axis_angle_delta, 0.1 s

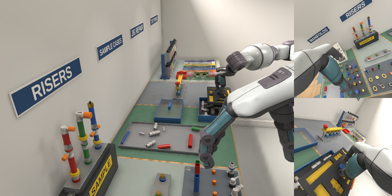R 402 -581 139, 1 -5 -100, 20 -98 5, 8, tips 21 40 153, 23 80 154, 9 56 78. L 582 419 446, 0 0 -100, -100 0 0, 119, tips 22 14 152, 30 -130 154, 6 -130 154. Base. Camera 722 761 714, 9 -91 -41, -100 -7 -6

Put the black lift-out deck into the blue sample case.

right position: 1.7 1.5 -2.4; rotation: 0.52 0.85 -0.03 0.8; gripper: 0.0; thumb: 0.2 2.2 -0.7; index: 0.3 -2.1 -0.7; middle: 0.0 0.0 0.0
left position: 0.2 -0.1 -0.1; rotation: 0.04 0.99 -0.15 0.1
base: 0.0 0.0 0.0
